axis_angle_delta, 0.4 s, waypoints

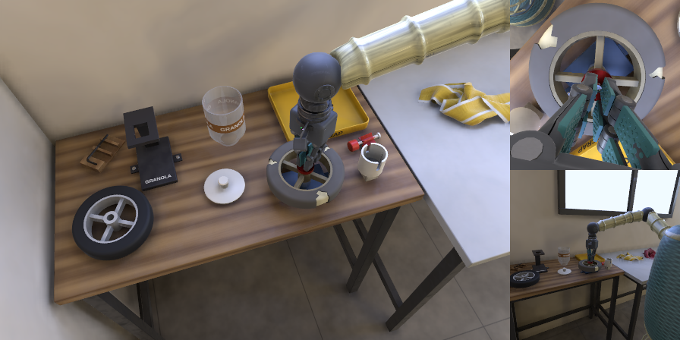R 655 -237 900, 0 2 -100, 100 5 0, 8. Camera 349 189 1612, 43 -37 -82, -71 -70 -6

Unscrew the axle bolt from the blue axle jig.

position: 0.8 0.2 0.0; rotation: -0.01 -0.01 1.00 47.3; gripper: 0.0
